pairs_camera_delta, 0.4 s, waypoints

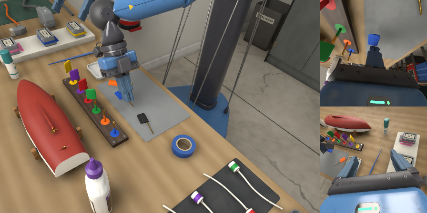R -296 -308 775, -38 93 -5, -90 -35 25, 94. L -92 -29 679, 20 90 38, 81 -37 45, 2. Camera 523, 8 -69 -71

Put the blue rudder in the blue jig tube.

R: position x=+0 y=+0 z=+0 | L: position x=-3 y=+3 z=-24 rotation rx=+4.6 ry=-19.6 rz=+5.8 grip=-2
